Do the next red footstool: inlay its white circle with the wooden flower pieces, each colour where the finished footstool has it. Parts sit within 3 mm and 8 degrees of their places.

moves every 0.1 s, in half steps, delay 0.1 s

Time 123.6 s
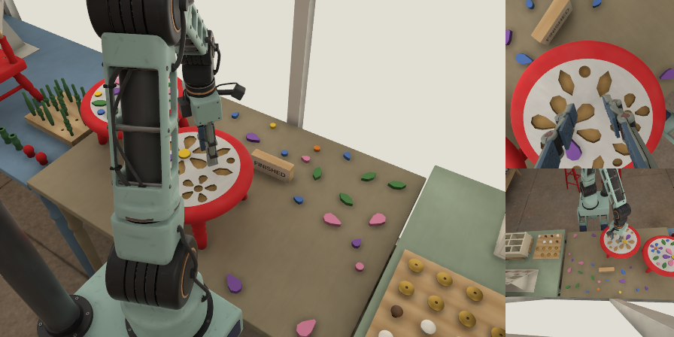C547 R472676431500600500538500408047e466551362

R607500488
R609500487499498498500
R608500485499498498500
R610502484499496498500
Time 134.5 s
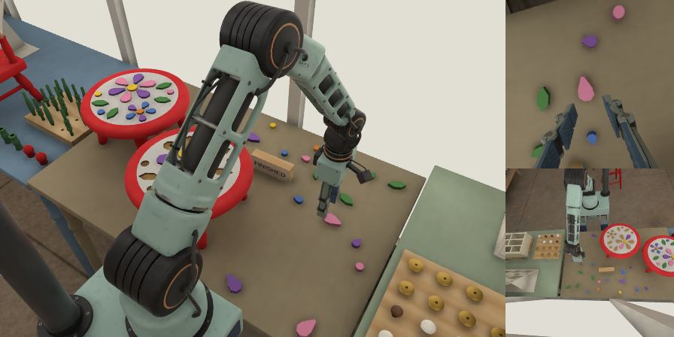C547 R543715418500600499444499417047e500578384

R503520501
R500510500
hold
hold
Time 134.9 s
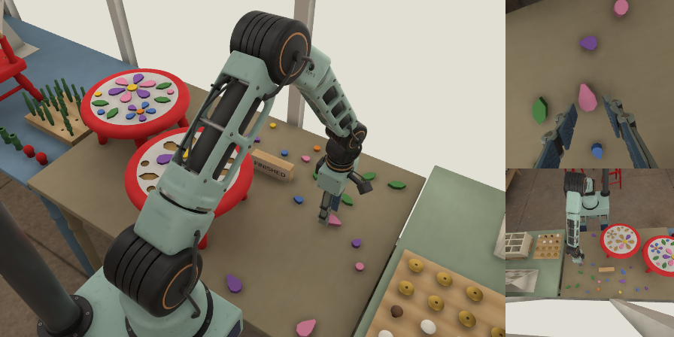C547 R544719418500600500442500419047e501579385

hold
hold
R499510503
R500520504
R502518504
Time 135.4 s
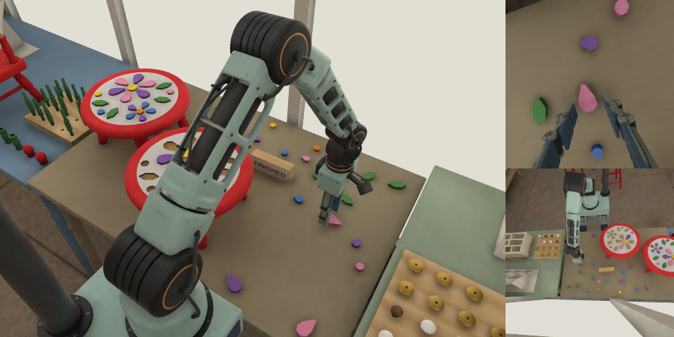C547 R544719418500600500442500419047e501580385

R501510502
hold
hold
R500500500500502500460
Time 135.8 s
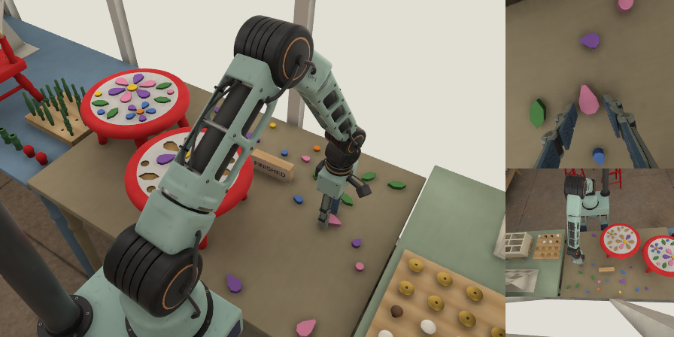C547 R544722419500600500442500419047e502582387

R500500500500502500460
R500500500500500500460
R499500498500500500461
hold
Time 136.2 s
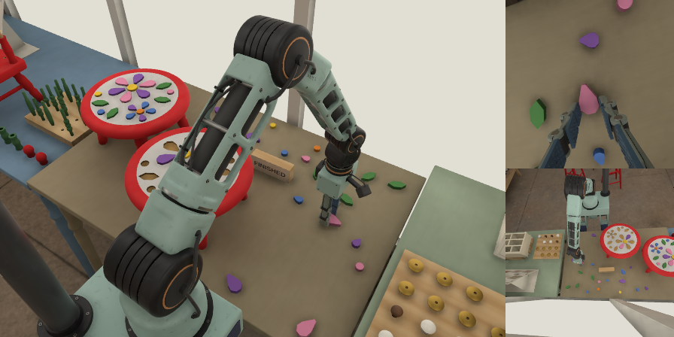C547 R544722419500600500441500419031e502582387

hold
hold
hold
R498484501
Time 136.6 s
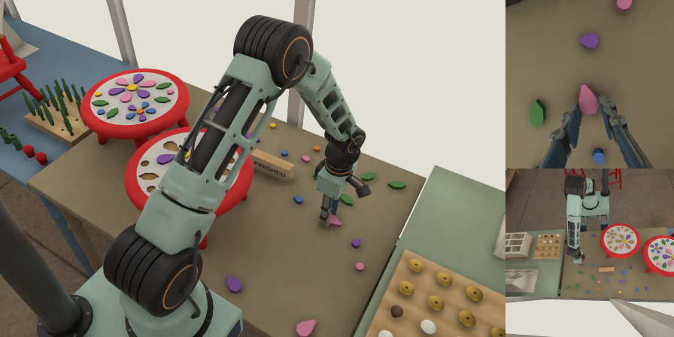C547 R544722419500600500441500419031e502582387

R493464504
R479436507
R466418509
R458404511
